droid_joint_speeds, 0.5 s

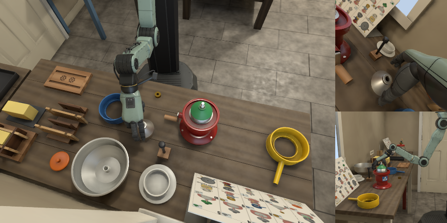R joints 7 19 103 6 -82 -8, 687 -35 87, 6 0 -100, 100 4 6, 115, tips 19 -11 148, 31 124 150, 8 124 150, -14 49 80. Torso joints 598. Base. Camera 1028 131 847, -46 -6 -88, -2 100 -6

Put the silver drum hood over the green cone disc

[0.00, -0.09, -0.16, 0.00, 0.25, -0.02, 0.00, 0.000, 0.000, 0.000, 0.000, 0.000, 0.000, 0.000, 0.000, 0.000, 0.000, 0.000, 0.000, 0.000, 0.000, 0.000, 0.000]
